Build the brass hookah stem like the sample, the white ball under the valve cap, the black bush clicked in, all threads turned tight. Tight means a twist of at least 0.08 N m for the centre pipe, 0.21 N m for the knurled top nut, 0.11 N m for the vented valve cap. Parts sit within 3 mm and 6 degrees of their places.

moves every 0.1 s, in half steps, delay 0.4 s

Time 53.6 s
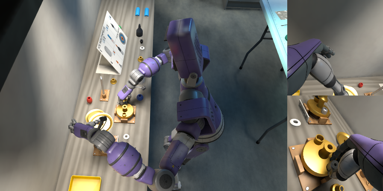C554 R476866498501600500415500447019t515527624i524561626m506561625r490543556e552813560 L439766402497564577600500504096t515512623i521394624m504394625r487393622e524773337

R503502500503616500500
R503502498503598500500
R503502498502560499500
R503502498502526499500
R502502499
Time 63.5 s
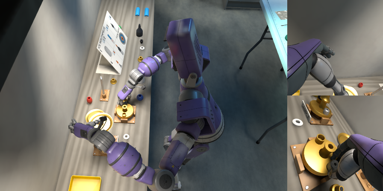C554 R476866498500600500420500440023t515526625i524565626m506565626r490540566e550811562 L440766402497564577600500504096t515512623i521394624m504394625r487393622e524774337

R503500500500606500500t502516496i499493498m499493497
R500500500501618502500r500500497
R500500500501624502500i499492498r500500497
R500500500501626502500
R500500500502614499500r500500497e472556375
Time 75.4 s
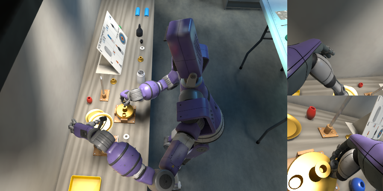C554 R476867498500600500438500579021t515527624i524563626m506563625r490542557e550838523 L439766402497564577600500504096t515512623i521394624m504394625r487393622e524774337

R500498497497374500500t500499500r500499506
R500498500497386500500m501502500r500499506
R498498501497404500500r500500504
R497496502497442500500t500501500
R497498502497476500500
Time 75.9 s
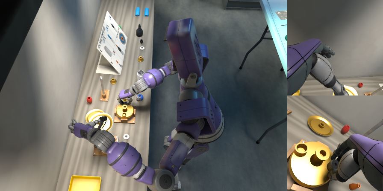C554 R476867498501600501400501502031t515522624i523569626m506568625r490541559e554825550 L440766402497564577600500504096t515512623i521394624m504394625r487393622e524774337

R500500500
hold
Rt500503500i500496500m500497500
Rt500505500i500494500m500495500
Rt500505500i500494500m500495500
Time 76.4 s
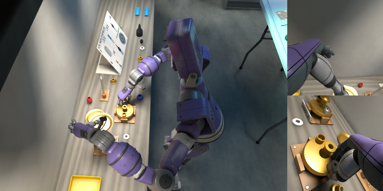C554 R476866498501600500420501439032t515523624i523570626m507570625r490540566e549809563 L439766402497564576600500504096t515512623i521394624m504394625r487393622e524774337

Rt500505500i500493500m500495500
Rt500499500i500493500m500495500
Ri500498500m500495500
R500500500500506500500i500499499m500494500
R500502500500538500500t501508498i499495498m500498499
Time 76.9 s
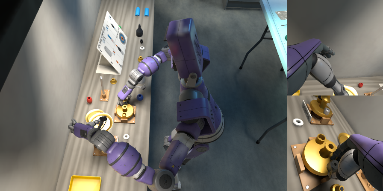C554 R476866498501600500420501439024t515526625i523565626m507566625r490540566e549809563 L439766402497564577600500504096t515512623i521394624m504394625r487393622e524774337

R501502502500574500500t501514497i499491498m499497498r500501498
R503502500500604500500t502517496i499490498m499496497r500500497
R501500502503618500500t502517496i499490497m499494497
R500500500503628500500t503516496r500500497
R500500500503624500500r500500497e487580371
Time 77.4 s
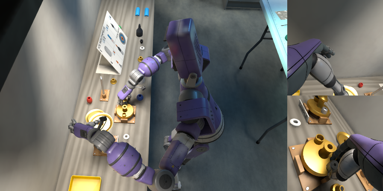C554 R476867498501600500415501448022t515525625i524562626m507561626r490540566e550811562 L439766402497564577600500504096t515512623i521394624m504394625r487393622e524774337

R503500500501618502500
R502500499503600500500t504516496i497491497r500500497
R502500499502562499500
R502500499502524499500
Ri498490497r500501498
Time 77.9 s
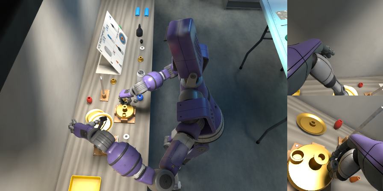C554 R476867498501600499410501543019t513528624i525561626m506562625r490541561e554832538 L440766402497564576600500504096t515512623i521394624m504394625r487393622e524774337

hold
Rt502512497i499492497m500495498
Rt500504499i499497499m500498499r500499501
R499500498500494500500t500499500i500501500m500501500
R499500498500462500500t500498500m500501500e508488547
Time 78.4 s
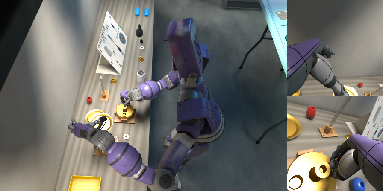C554 R476867498500600499439501580019t515528624i524562626m506562625r490541558e550837523 L439766402497564576600500504096t515512623i521394624m504394625r487393622e524774337

R498500501500424500500t500498500i500502500m500502500
R500500503500396500500t500498500i500502500m500502500
R498500501498382501500t500495500i499507500m500506500r500500501e522432627
R499500498497378500500r500500504
R499498498497376500500t500498500i500505499r500500505
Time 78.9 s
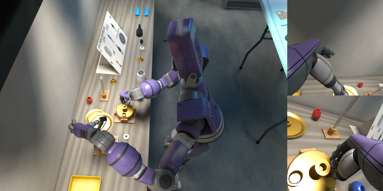C554 R476867498500600500427500568023t515526624i524563626m506564625r490540558e550837526 L439766402497564577600500504096t515512623i521394624m504394625r487393622e524774337

R499496498497388500500t500501500i500501499m501501500r500500505
R498496501497404500500r500500504
R497496502496440501500
Rt500501500r500500502
R500500500498496501500
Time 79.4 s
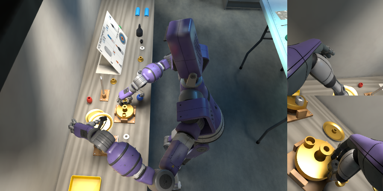C554 R476867498501600501404501471033t515522624i524570626m506570625r490540562e553820555 L439766402497564577600500504096t515512623i521394624m504394625r487393622e524774337

hold
R500500500500500500500
Rt500503500i500497500m500497500
Rt500505500i500495500m500495500
Rt500505500m500495500
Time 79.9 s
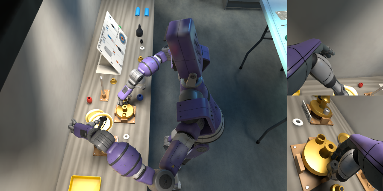C554 R476866498500600500420500439032t515523624i524570625m507570625r490540566e549809563 L439766402497564577600500504096t515512623i521394624m504394625r487393622e524774337

Rt500502500i500495500m500495500
Rt500500499i500495500m500495500
Ri500495500m500495500
R500500500500506500500t500504499i500499499m500499499
R500502500502538499500t501511498i499498499m500497498r500500498
R501502502502574499500t502516496i499496498m499495497r500500497
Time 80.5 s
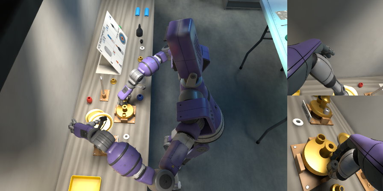C554 R476866498500600500420500439023t515526625i524564626m507563626r490540566e549809563 L440766402497564577600500504096t515512623i521394624m504394625r487393622e524774337

R502500499500604500500t502516496i499494498m499494497
R500500500501620502500i499493498r500500497
R499500498501628502500r500500497e502592385
R500500500501624502500t504514497
R500500500501616502500r500500497
R500500497502600499500
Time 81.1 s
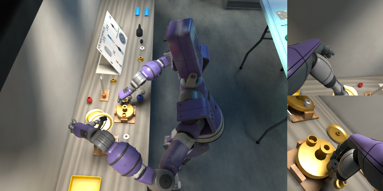C554 R476867498501600500402501479020t514528624i524563625m506562625r490540564e553818557 L440766402497564576600500504096t515512623i521394624m504394625r487393622e524774337

R500500497502564499500r500501497
hold
hold
Rr500501498
Rt503509498i499495499m500497499r500501499
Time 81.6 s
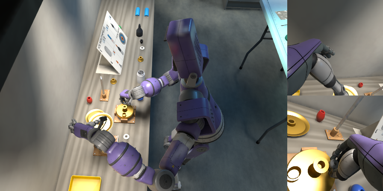C554 R476867498500600499432501573019t514529624i524563625m506562624r490540559e551837527 L440766402497564576600500504096t515512623i521394624m504394625r487393622e524774337

Rt501503500i500498500m500499500
R499500498500494500500t500499500i500501500m500501500r500499501
R499500498500462500500t500499500i500501500m500501500e510486545
R497502500500424500500t500498500i500502500m500502500
R498500501500396500500t500498500i500502500m500502500
R500500500500384500500t500496500i500504500m500504500e522432627
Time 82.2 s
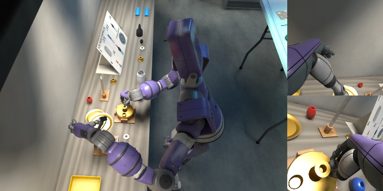C554 R476867498500600499439501579020t514528624i524564626m506562625r490542556e550837523 L440766402497564577600500504096t515512623i521394624m504394625r487393622e524774337

R500498500497378500500
R500498500497376500500t501498500m500503500r500500503
R500498500497386500500t501500500r500499505
R498498501497402500500r500499506
R497498502497440500500m501501500r500500505
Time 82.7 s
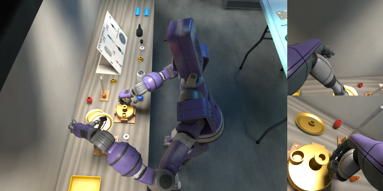C554 R476867498501600501403500525027t514525624i524567626m506566625r490541557e554829544 L440766402497564577600500504096t515512623i521394624m504394625r487393622e524774337

Rr500500504
R500500500498496501500
hold
hold
Rt501503500i500496500m500497500
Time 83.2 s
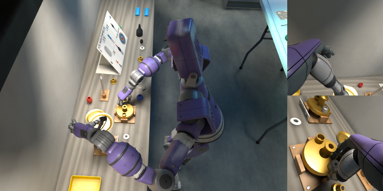C554 R476867498501600501419501441031t514523624i524569626m506569625r490540563e549809563 L439766402497564576600500504096t515512623i521394624m504394625r487393622e524774337

Rt501506500i500494500m500495500
hold
Rt500502500i500494500m500495500
Rt500499500i500498500m500495500
R499500498500506500500m500498500
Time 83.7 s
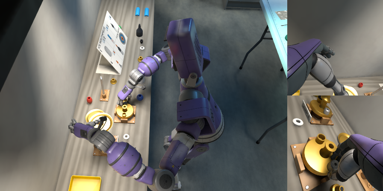C554 R476867498500600500421500439028t515525624i524567626m507568625r490540566e549809563 L439766402497564577600500504096t515512623i521394624m504394625r487393622e524774337

R502502499500538500500t500508499i499496499m500499499
R503502500502574499500t501514497i499494498m500497498r500500497
R503500500500604500500t502518495i498492497m499495497
R498500501500618500500m499493497r500500497
R498500501501626502500i498491497m499492497r500500497e501592386
R500498503503624500500r500500497
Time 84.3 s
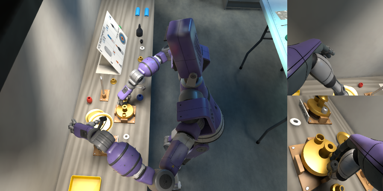C554 R476867498501600500415500447023t515526625i524563626m507563626r490540566e550811562 L439766402497564577600500504096t515512623i521394624m504394625r487393622e524774337

R501498502503618500500i499491498m500493498
R501498502503602500500r500501497e469542388
R502498499503562500500
hold
Rt502511498i498493498m500495498r500501498
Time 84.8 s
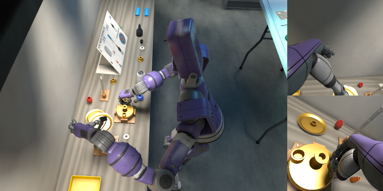C554 R476867498501600499409501542019t515529624i524563625m506563625r490540561e553831539 L440766402497564576600500504096t515512623i521394624m504394625r487393622e524774337

R500500500500500500500
Rt502508498i499495498m500497498
Rt501503499i500498499m500499499r500500501
R500500500500492500500t500500499i500501500m500501500r500499501
R500500500500462500500t500499499i500501500m500501500
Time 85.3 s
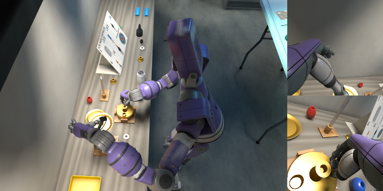C554 R476867498500600500439500580019t514529624i525562626m506563625r490541558e549837524 L439766402497564576600500504096t515512623i521394624m504394625r487393622e524774337

R498500501500426500500t500499500i500502500m500502500
R498500501499396498500t500498500i500503500m500502500e525450617
R500500500499380498500t500496500i500506500m500505500r500500502
R500498500497376500500t500496500i500506500r500499505
R499498498497378500500t501498500i499504500r500499506
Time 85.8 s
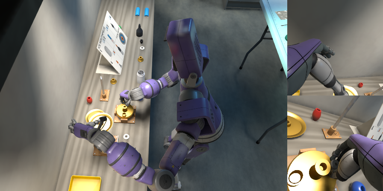C554 R476867498500600500427500568023t514526624i525564626m506565625r490541558e550836527 L439766402497564577600500504096t515512623i521394624m504394625r487393622e524774337

R499498498497386500500t501501500i499501500r500500505
R498498501496402501500r500500503
R498498501496442501500t500501500r500500502
R497498502498476501500
Rr500500501
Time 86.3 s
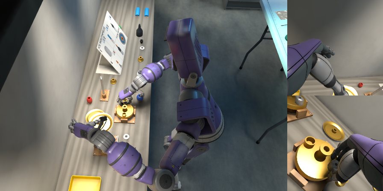C554 R476867498501600501404502471033t515522624i524570626m506570625r490540563e553819556 L440766402497564577600500504096t515512623i521394624m504394625r487393622e524774337

hold
Rt500502500i500496500m500498500
Rt500504500i500494500m500496500
Rt500504500i500494499m500496500
Rt500501500i500494499m500495500
Rt500499500i500494500m500495500
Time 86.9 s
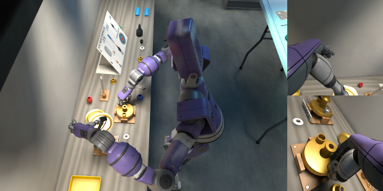C554 R476867498501600500420501439031t515524624i524570626m506570625r490540566e549809563 L440766402497564577600500504096t515512623i521394624m504394625r487393622e524774337

Ri500498500
R500500500500504500500i500502500m500495500
R502500499500536500500m500495500
R502500499500574500500t500501500i500499500m501500500
R503502500500606500500t500506499i499496499m500499499e526576439
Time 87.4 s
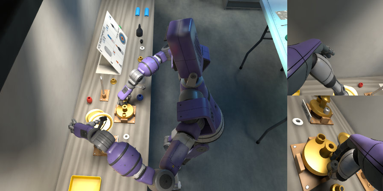C554 R476867498501600500420501440023t515525624i524563625m506564625r490540566e549809563 L439766402497564577600500504096t515512623i521394624m504394625r487393622e524774337

R501502502500622500500t501511497i499493498m500495497r500500497
R501500502501626502500t501515496i499492497m499492496
R501498502503624500500i499493498r500500497
R503498500503614500500r500500497e473560377
R502498499503598500500r500500497
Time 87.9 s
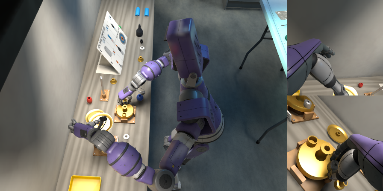C554 R476867498501600499402501479023t515525624i524563625m507563626r490540566e553818557 L439766402497564576600500504096t515512623i521394624m504394625r487393622e524774337

R502498499503562500500
Rt502513497r500501497
hold
Rt502508499i499495499m500495499r500501497
Rr500501498
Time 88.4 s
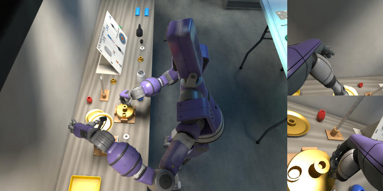C554 R476867498500600499431501572019t514527624i524561625m506562625r490540561e550836528 L439766402497564576600500504096t515512623i521394624m504394625r487393622e524774337

hold
Rt501504499i499497499m500498499
Rt500500499i500500499m500500499r500499501
R500500500499480498500t500499500i500501500m500501500
R500500500499444498500t500499500i500502500m500502500
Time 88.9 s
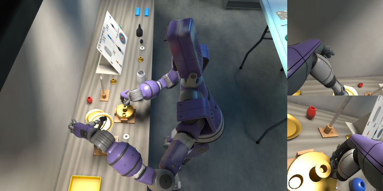C554 R476867498500600500439500580020t515527624i524562625m506562626r490541557e549837524 L439766402497564577600500504096t515512623i521394624m504394625r487393622e524774337

R498500501500408500500t500498500i500502500m500502500e525460604
R500500500498386501500t500498500i500503500m500503500
R500500500498378501500t500496500i500503500m500503500
R499500498497376500500t500497500
R499498498497382500500t500499500i500504500m500504500r500500504
R500498500497392500500t500502500r500499506
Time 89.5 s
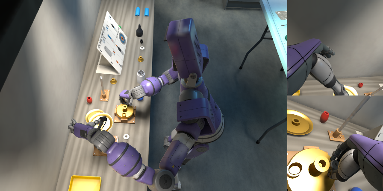C554 R476867498501600500416500554025t515525624i524564625m506564626r490541558e552833535 L439766402497564577600500504096t515512623i521394624m504394625r487393622e524774337

R500498503498420501500r500499506
R497498502498460501500r500500504
R498500501497488500500r500500503
R500500500
hold
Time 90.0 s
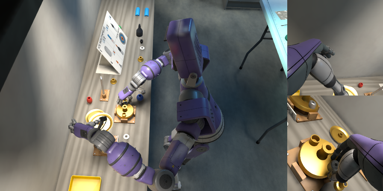C554 R476867497501600501411501454032t515522624i524569625m506569626r490540561e551813561 L439766402497564577600500504096t515512623i521394624m504394625r487393622e524774337

hold
Rt500505500i500495500m500494499
hold
Ri500495500
Rt500499500i500495500m500495500
Ri500495500
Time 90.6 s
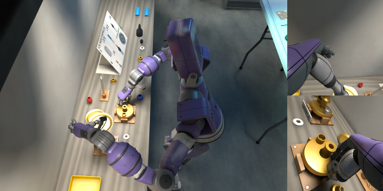C554 R476867498500600500421500439031t515524624i524570625m506570626r490540566e549809563 L439766402497564576600500504096t515512623i521394624m504394625r487393622e524774337

R500500500500506500500i500495500m500496500
R500502500502538499500i499500500m500495500
R501502502502574499500i500501500m500498500
R501500502500602500500t501507499i499496499m500498499
R501500502501618502500t501513497i499493498m500495497r500500497e517588414
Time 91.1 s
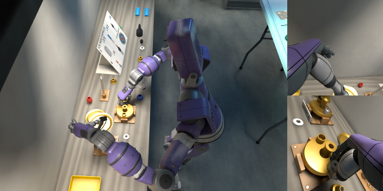C554 R476867498501600500421500439023t515525625i524563626m506562625r490540566e549809563 L439766402497564577600500504096t515512623i521394624m504394625r487393622e524774337

R500500500501624502500t502516496i499491497m500493496
R500500500503626500500r500500497
R502500499503616500500i499492498m500493497r500500497e474564374
R502498499503600500500t502515496r500500497
R502498499503562500500
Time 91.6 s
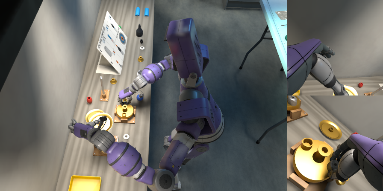C554 R476867498501600499400501500020t515526624i524561626m506561625r490540565e554822552 L440766402497564576600500504096t515512623i521394624m504394625r487393622e524774337

Rr500500497
R500500497
hold
Rt503514497r500501498
hold
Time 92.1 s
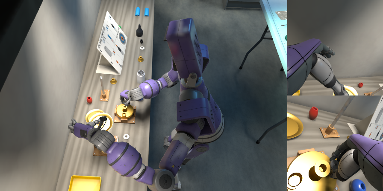C554 R476867498500600499438500579019t514527624i524561626m506561625r490540560e549837525 L439766402497564576600500504096t515512623i521394624m504394625r487393622e524774337

Rt502507499i499496499m500496499r500500499
Rt500500499i500499500m500499500r500499501
R499500498499478498500t500499500i500501500m500501500
R499500498499442498500t500498500i500502500m500501500
R498500501498410501500t500498500i500502499m500502499e525460602
R500500500498390501500t500497500i500503500m500502500
R500500500500378500500t500495500i500508500m500507499r500500503
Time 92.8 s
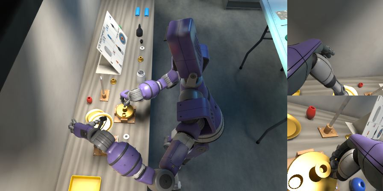C554 R476867498500600500439500580020t514527624i525561626m506562626r490540557e549837525 L439766402497564576600500504096t515512623i521394624m504394625r487393622e524774337

R500500500499376498500t501497500i499507500m500506500r500500505
R500498500497382500500t501500500i499504500r500500505
R498498501497392500500t501503500m500501500r500500505
R497498502496420501500
R495496504497460500500
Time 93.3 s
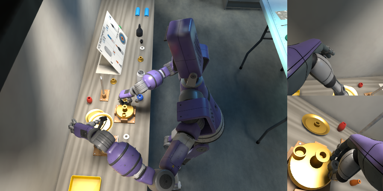C554 R476867498501600501401501514028t514523624i525566626m506566626r490540559e553826548 L440766402497564577600500504096t515512623i521394624m504394625r487393622e524774337

R498498501498488501500
hold
hold
hold
Rt500504500i500493499m500495500
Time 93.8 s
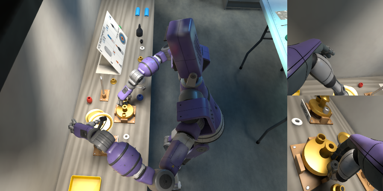C554 R476867498501600500420501440031t515524624i524570626m506570625r490540565e549809563 L439766402497564576600500504096t515512623i521394624m504394625r487393622e524774337

hold
Rt500501500i500494500m500495500
Rt500499500i500496500m500495500
Ri500496500m500495500
R500500500500506500500i500499500m500495500e498498501
R501502502500538497500m500495500
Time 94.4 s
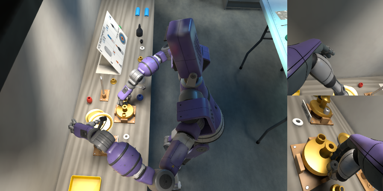C554 R476867498500600500420500439026t515525624i524565625m506566625r490540565e549809563 L439766402497564577600500504096t515512623i521394624m504394625r487393622e524774337

R501502502502574499500t500502500i500499500m500499500
R502502499500604500500t501507499i499495499m500497499r500501500
R502500499501620502500t501513497i499493498m500495497r500500498
R501498502501624502500t502516496i499493497m499492496r500500497
R501498502501626502500r500500497
